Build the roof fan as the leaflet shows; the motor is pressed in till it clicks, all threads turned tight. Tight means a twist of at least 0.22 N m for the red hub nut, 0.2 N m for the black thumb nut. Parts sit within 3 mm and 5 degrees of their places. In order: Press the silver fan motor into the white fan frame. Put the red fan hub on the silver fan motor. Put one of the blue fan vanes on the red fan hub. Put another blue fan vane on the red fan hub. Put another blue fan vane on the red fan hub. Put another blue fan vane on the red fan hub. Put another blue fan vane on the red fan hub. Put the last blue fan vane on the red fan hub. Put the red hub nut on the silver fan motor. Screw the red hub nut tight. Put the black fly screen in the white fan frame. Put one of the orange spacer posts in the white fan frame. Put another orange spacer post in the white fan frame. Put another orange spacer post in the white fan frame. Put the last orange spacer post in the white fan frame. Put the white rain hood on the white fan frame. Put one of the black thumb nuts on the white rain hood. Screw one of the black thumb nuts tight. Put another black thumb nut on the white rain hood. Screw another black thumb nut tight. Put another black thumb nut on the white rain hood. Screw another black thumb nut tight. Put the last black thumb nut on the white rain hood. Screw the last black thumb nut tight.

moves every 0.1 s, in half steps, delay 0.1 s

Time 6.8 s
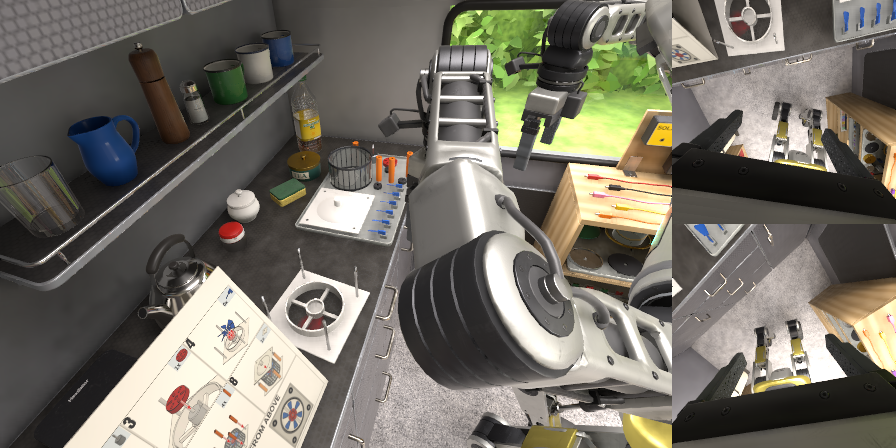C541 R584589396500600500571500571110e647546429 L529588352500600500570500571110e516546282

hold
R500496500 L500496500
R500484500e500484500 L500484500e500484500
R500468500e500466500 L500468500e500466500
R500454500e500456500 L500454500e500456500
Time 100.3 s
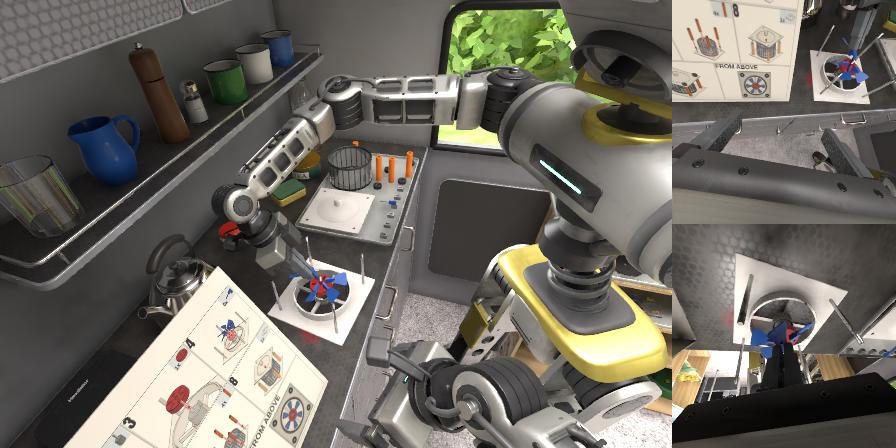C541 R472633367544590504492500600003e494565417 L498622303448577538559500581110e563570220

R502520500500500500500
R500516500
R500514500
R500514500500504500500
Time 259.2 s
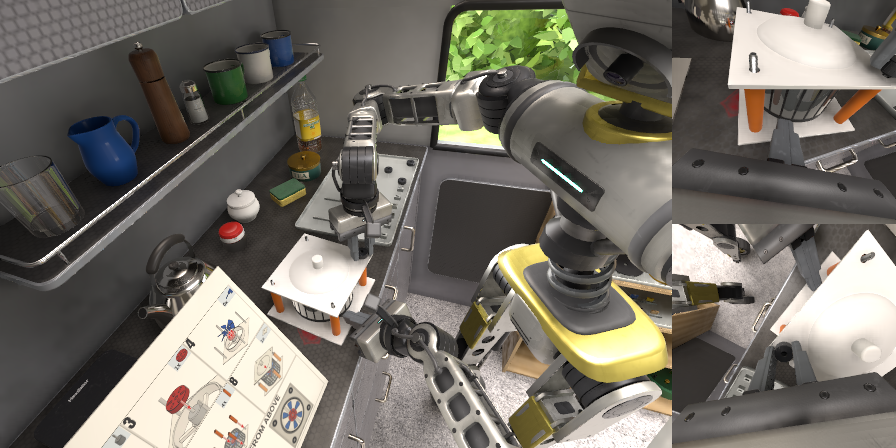C541 R500630375500600500406500467023e512582446 L490651352439550561571501571000e545609251

R498502500500612500500
R498502500500612500500
R498500500500610500500e502506500
R498500500500610500500
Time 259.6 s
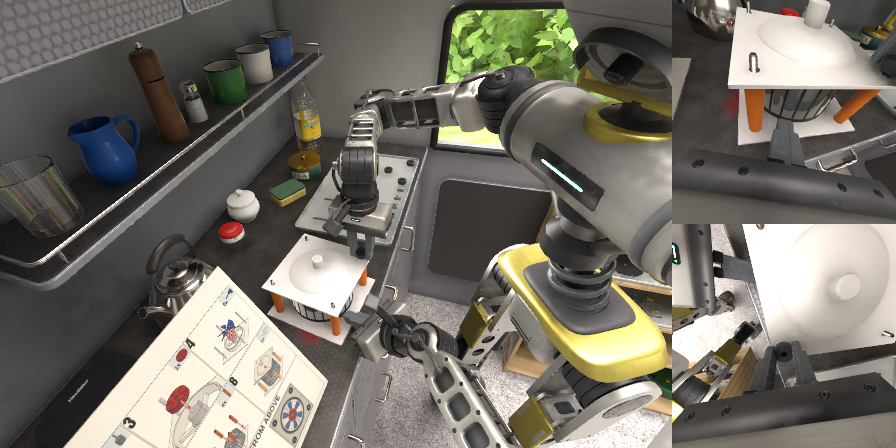C541 R500630375500600500412500548023e512584445 L490651352439550561571501571000e545609251

R500502500500612500500
R500502500500612500500
R500502500500612500500
R500502500500612500500e502506500
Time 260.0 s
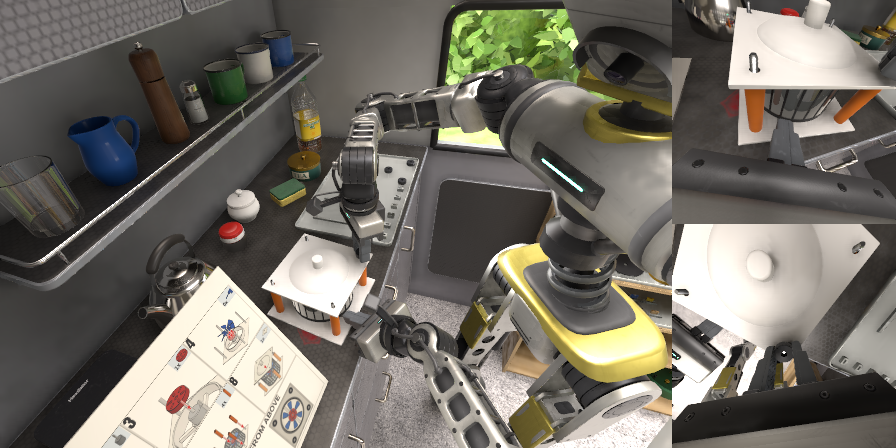C541 R500630375500600500477500597023e513587445 L490651352439550561571501571000e545609251

R500500500500612500500
R500500500500612500500
R500500500498612500500
R500500500498612500500
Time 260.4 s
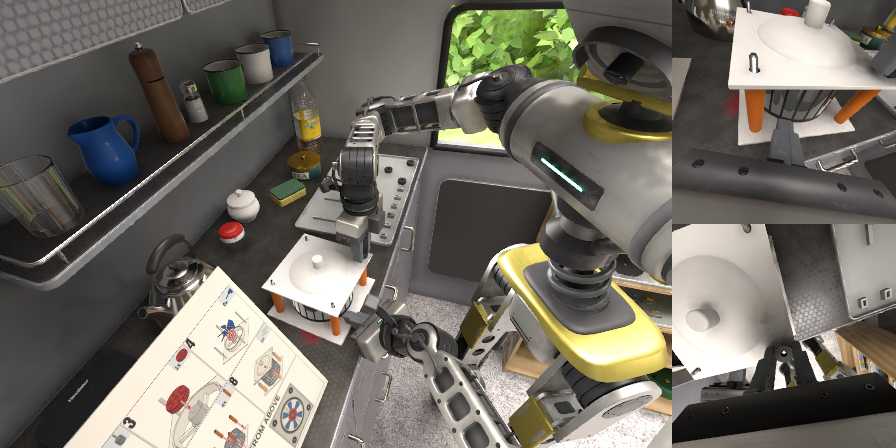C541 R500630375500600500557500582023e513589444 L490651352439550561571501571000e545609251

R498502500500610500500
R498500500500586500500
R498500500500542500500
R498500500500512500500
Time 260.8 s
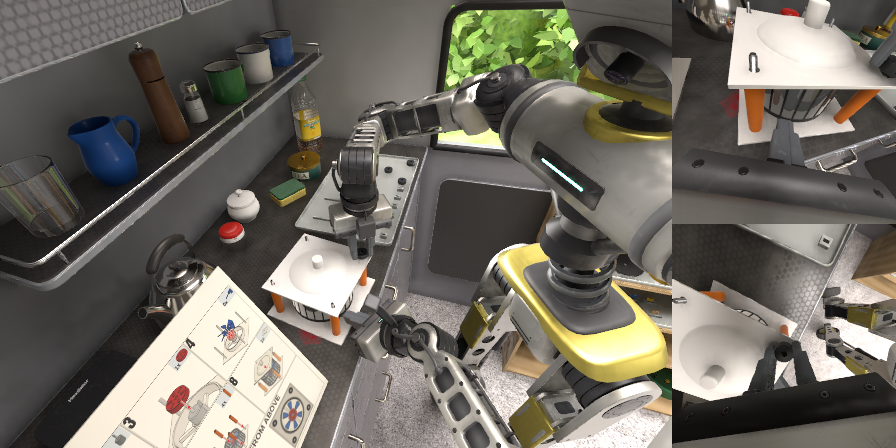C541 R500630375500600500598500520023e515592443 L490651352439550561571501571000e545609251

hold
hold
R498500500500500500512
hold
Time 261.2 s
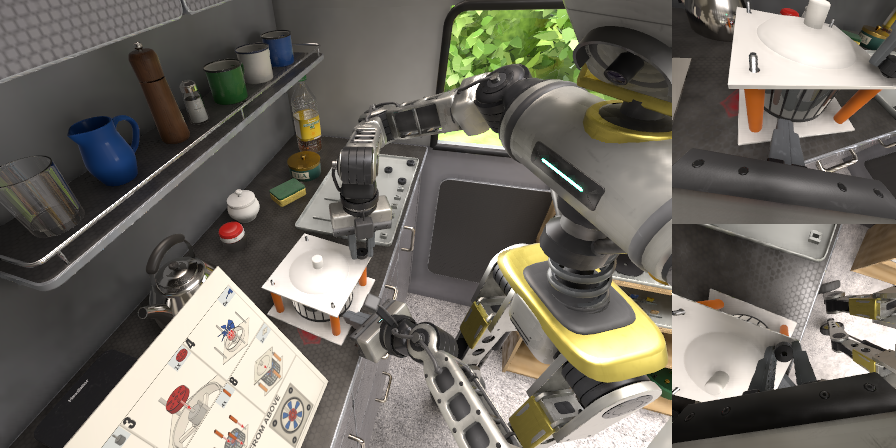C541 R500630375500600500599500514023e515592443 L490651352439550561571501571000e545609251

hold
hold
R498502500500474500500
R498502500500428500500
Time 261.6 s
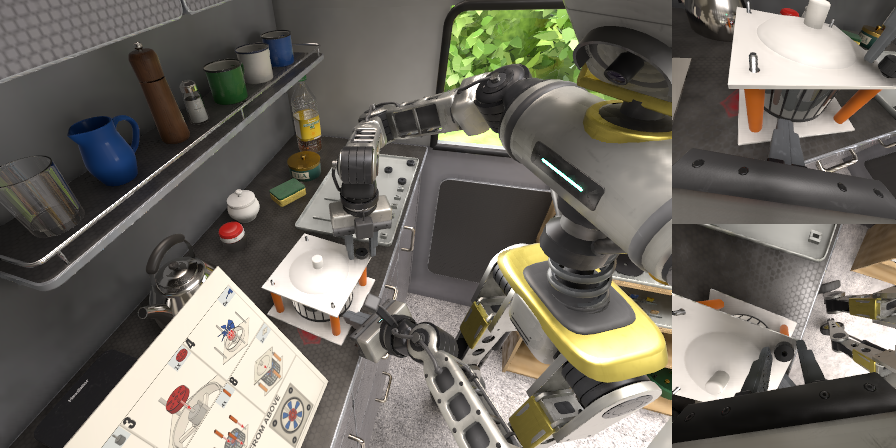C541 R500630375500600500599500517035e515592443 L490651352439550561571501571000e545609251

R500502500500398500500e495482506
R500502500500390500500
R498500500500388500500
R498500500500386498500
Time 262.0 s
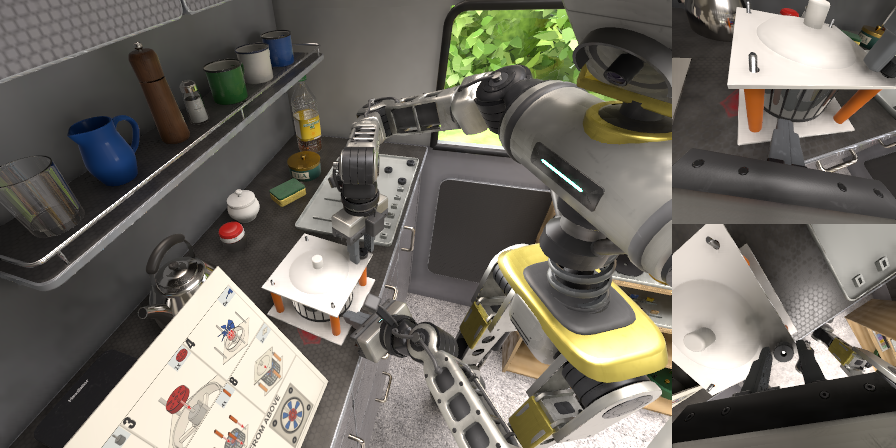C541 R500630375499600500561500579035e514589444 L490651352439550561571501571000e545609251

R498502500500386498500
R498502500500388500500
R498500500500388500500
R500500500500388500500
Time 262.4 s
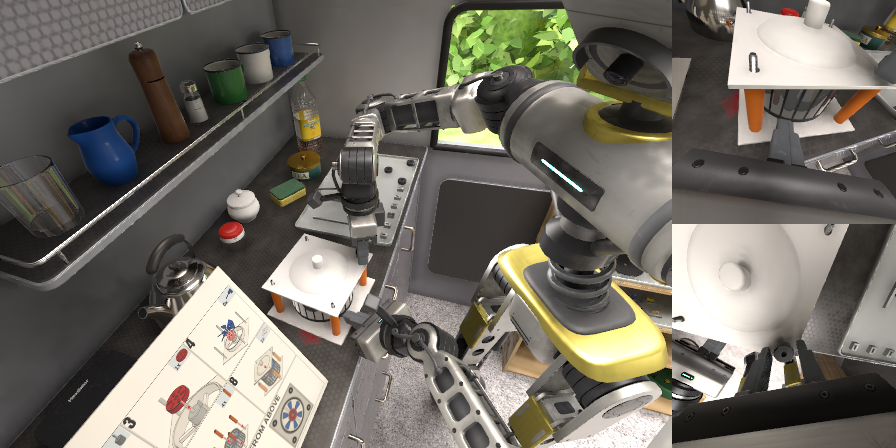C541 R500630375500600500481500598035e513587445 L490651352439550561571501571000e545609251

R498500500500388500500e496484502
R498502500500386500500
R498502500500386500500
R498502500500388500500
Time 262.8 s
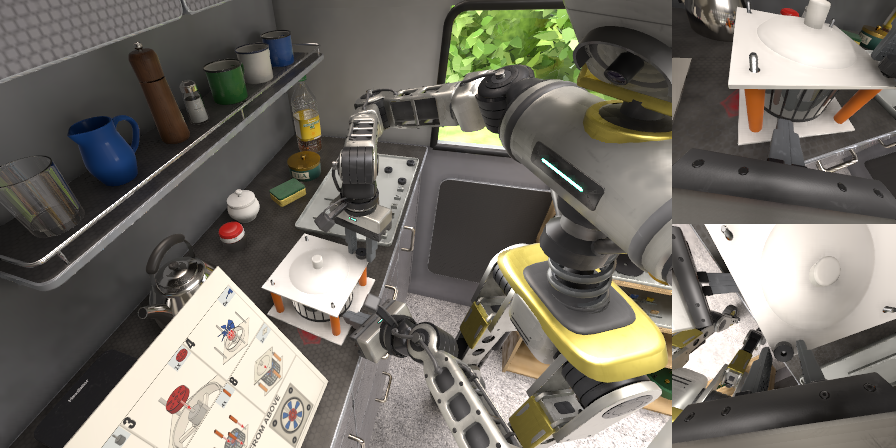C541 R500630375500600500414500551035e512584445 L490651352439550561571501571000e545609251

R498500500500388500500
R498500500500388500500
R498500500500388500500
R500502500500388500500e496486500
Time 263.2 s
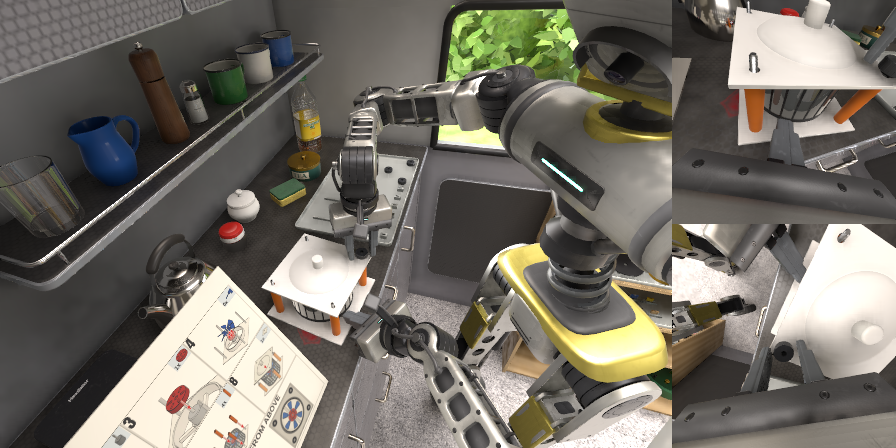C541 R500630375500600500405500469035e512582446 L490651352439550561571501571000e545609251

R498502500500388500500
R498500500500386500500
R498500500500386500500
R500502500500388500500
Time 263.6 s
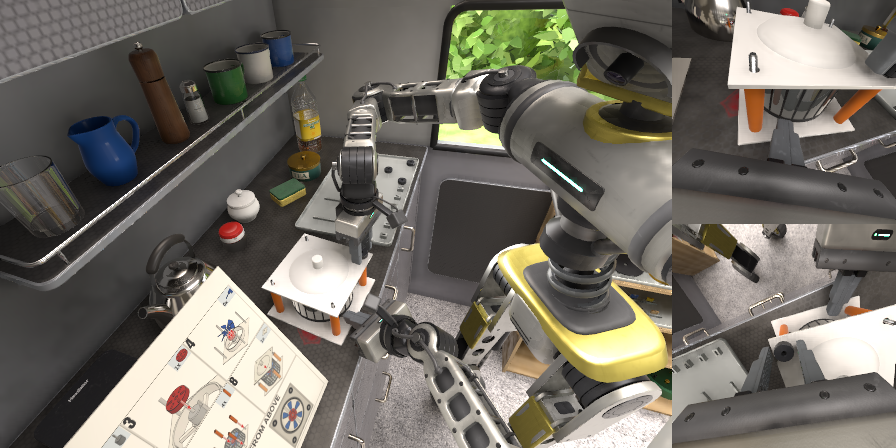C541 R500630375500600500460500408035e511580446 L490651352439550561571501571000e545609251

R498502500500388500500
R498500500500386500500
R498500500500388500500
R498500500500388500500e498488504
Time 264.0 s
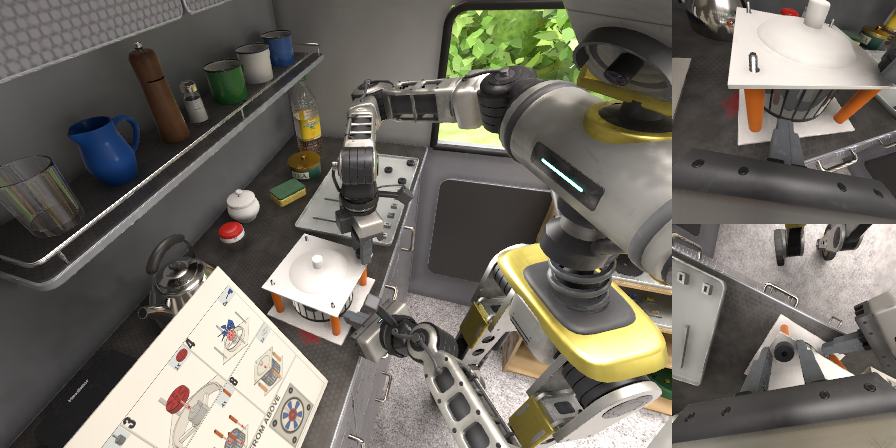C541 R500630375500600500542500409035e511579446 L490651352439550561571501571000e545609251

R498500500500412500500
R498502500500458500500
hold
hold
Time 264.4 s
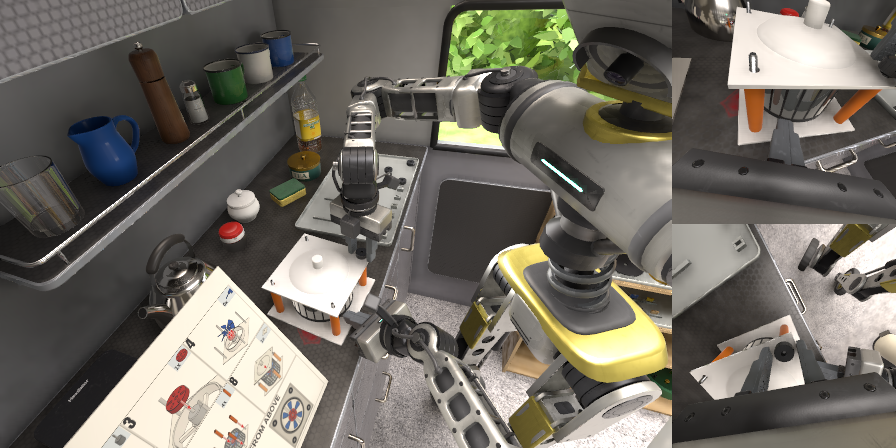C541 R500630375500600500581500441035e511577446 L490651352439550561571501571000e545609251

R500500500500500500500
hold
hold
R498502500500500498465
hold
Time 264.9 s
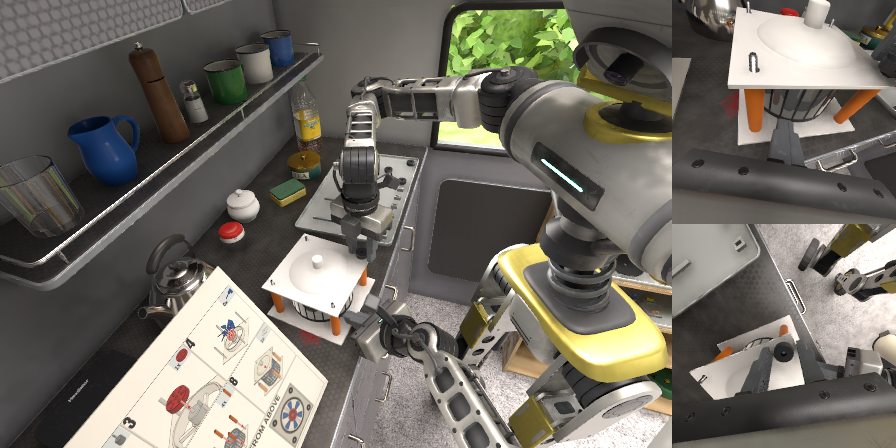C541 R500630375499600500581501441035e511577446 L490651352439550561571501571000e545609251

R498500500500500500500
hold
R498500500500526500500
R498500500500570500500
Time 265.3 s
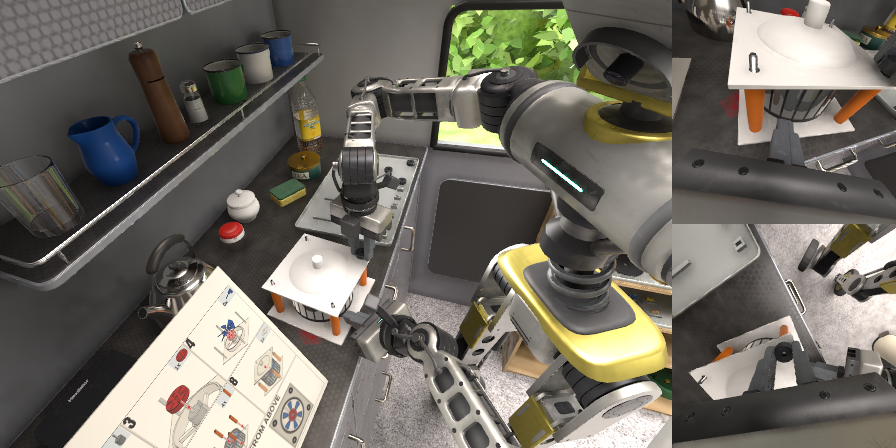C541 R500630375500600500581500441022e511577446 L490651352439550561571501571000e545609251

R498500500500602500500
R498500500500612500500
R498500500500612500500
R498500500500612500500e500502500
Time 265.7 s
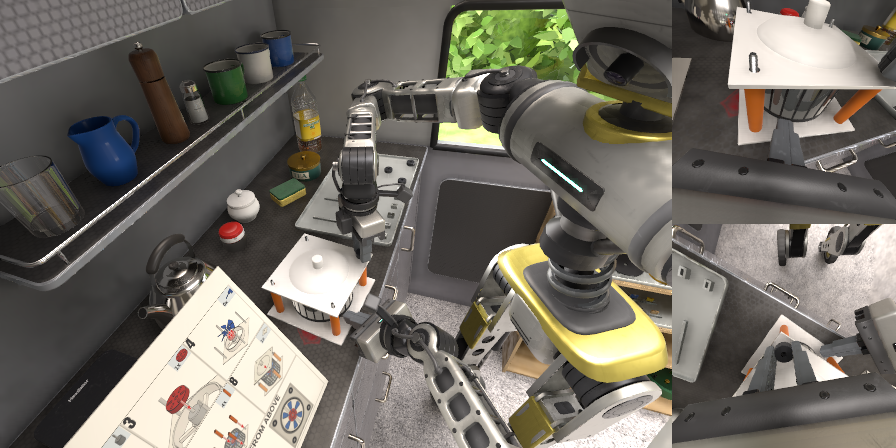C541 R500630375500600500528500404022e511579446 L490651352439550561571501571000e545609251

R498500500500612500500
R498500500500614500500
R498500500500614500500
R498500500500612500500
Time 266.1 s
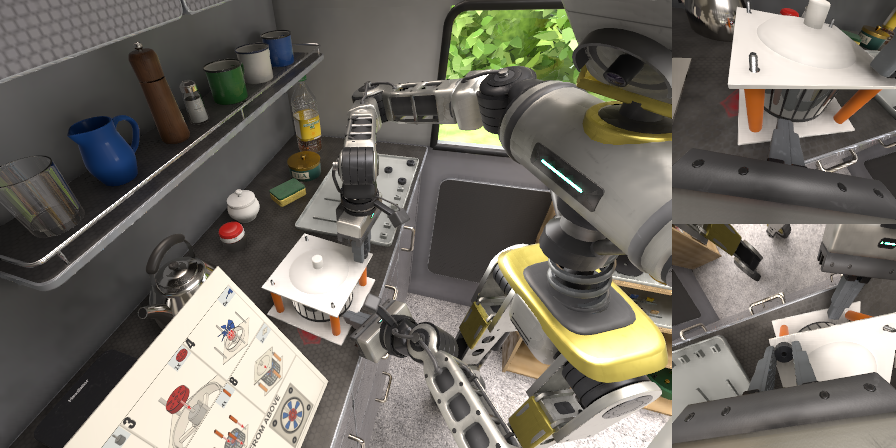C541 R500630375500600500446500416022e511580446 L490651352439550561571501571000e545609251

R498500502500612500500
R498500502500614500500
R498500502500614500500
R498500502500612500500e502504500
